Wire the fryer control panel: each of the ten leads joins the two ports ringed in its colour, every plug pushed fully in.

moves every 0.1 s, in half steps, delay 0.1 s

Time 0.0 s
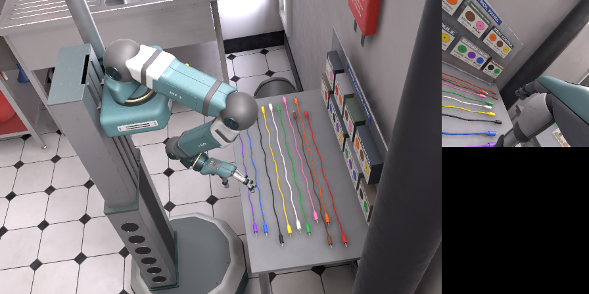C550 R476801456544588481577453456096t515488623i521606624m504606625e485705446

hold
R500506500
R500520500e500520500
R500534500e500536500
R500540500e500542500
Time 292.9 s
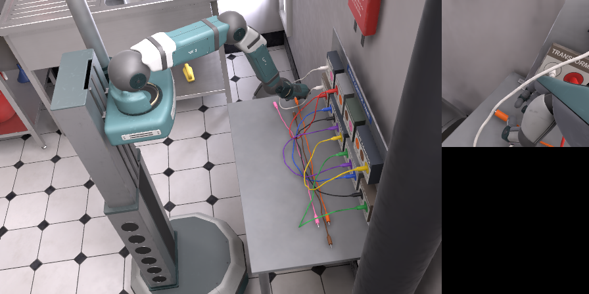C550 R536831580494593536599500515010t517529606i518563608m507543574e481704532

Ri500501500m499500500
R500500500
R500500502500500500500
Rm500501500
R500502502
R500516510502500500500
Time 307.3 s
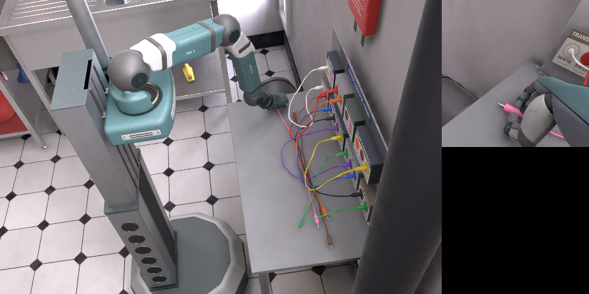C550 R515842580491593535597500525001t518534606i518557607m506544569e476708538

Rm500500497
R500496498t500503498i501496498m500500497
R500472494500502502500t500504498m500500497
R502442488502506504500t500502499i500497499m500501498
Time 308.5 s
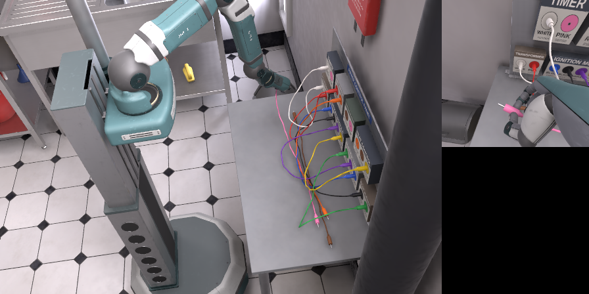C550 R516800570484582555591533477001t518535606i518557608m506545563e476665530

R522424472508546526500t501508497i502492496
R526430472508546526500
R532436470508548524500
R540442470506548522500
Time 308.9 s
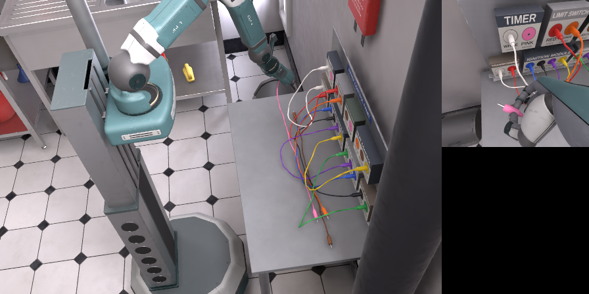C550 R521786565490576564574549454001t518535606i520557608m506545563e474654525

R550452468506548522500
R558460466506548520500
R566466466504548518500
R570474466504548518500
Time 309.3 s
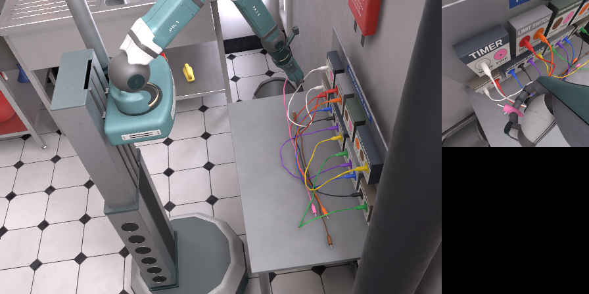C550 R532776558503572569544561434001t518535606i520557608m506545563e473647518

R574486466504548518500
R572500468504546516500
R558522478502532510500
R538538488502516504500
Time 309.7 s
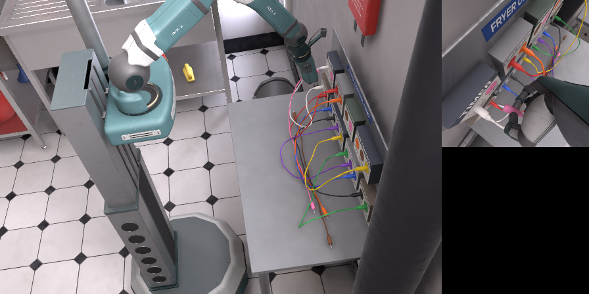C550 R548774551518572567511567426001t518535606i520557608m506545563e478651514

R518528494500506502500
R506508498500502500500t501507497i500494497
Rt501504498i499496498
Rt501503499i500497499
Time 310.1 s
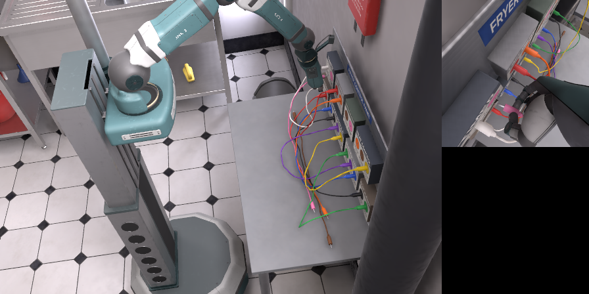C550 R552779550520572567507567426001t518535606i519557608m506545563e481657514

Rm500500501
hold
R502500500502504500500
R506500500502510500500
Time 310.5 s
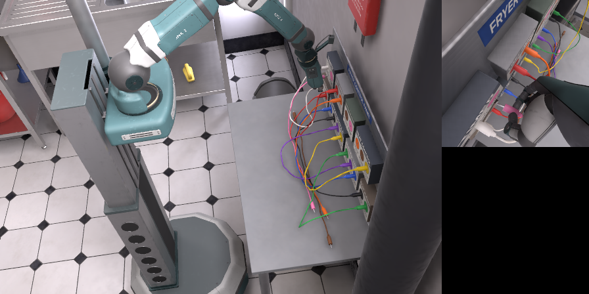C550 R552779550521572567506567426002t518534606i519557608m506545564e481657514

R510502500504514500500
R510502500504512500500
R510500500502508500500
R510500500
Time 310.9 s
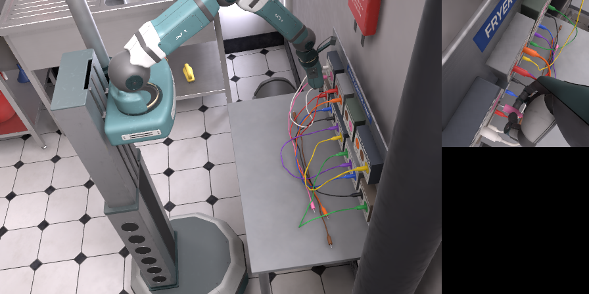C550 R554779550527570566500569427002t518534606i519557608m506545564e482658514

R510500502
R510498502
hold
Rt501505498i500495498
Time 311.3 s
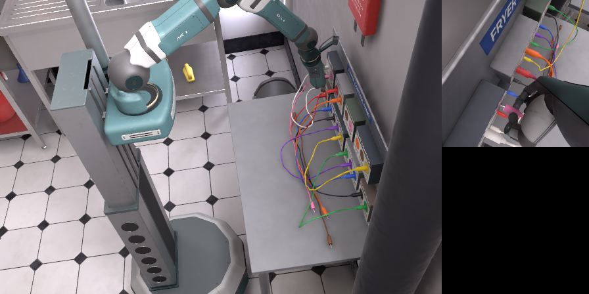C550 R556779551527570566499569427002t518534606i519557608m506545564e482659514

R504500500i500494497
Rt502506497m500500499
Rt502509496i502491495m500501500
R508498502t503517490i503484489m500500501
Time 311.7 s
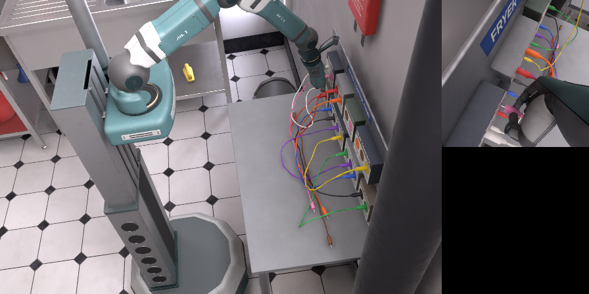C550 R556779551527570566499569427001t517535606i518557608m506545563e483659514

R512498502t505526483i506477482
R516498504t505526481i505476481m500499500
R516498502t505527481m500500499
R516496502
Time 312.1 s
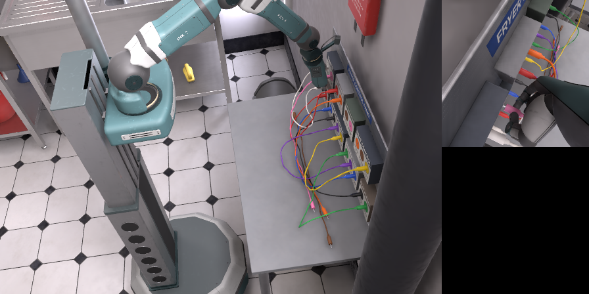C550 R557779551527570566499568427000t517536606i519557608m506544564e483660514

R518496502m500501499
R522496504
R524496504
R518496504
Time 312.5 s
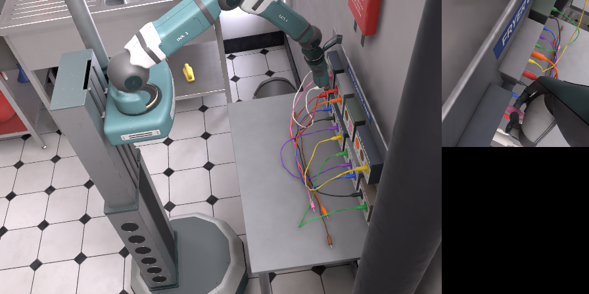C550 R559779551527570566499568427000t516537606i519557608m506545563e483661514

hold
hold
R514498502t504516490i504483490
R508498502t501503499i501496499
R504500502500498500500t500498500i500501500
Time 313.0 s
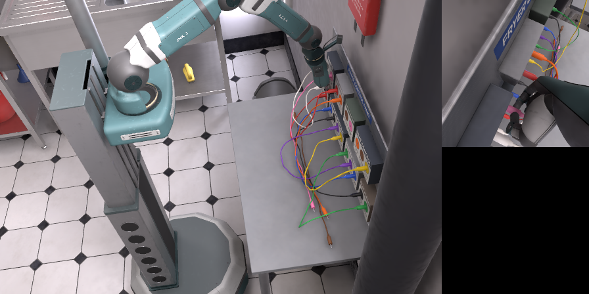C550 R559779551527570566499568427000t516536606i518557608m506545563e484661514

R500502502t500496500i499503500
Rt501494500i499506499m500499502
R496498498t502494500i499507499m500499505
R478482482500500500500t502497501i500504500m500498507
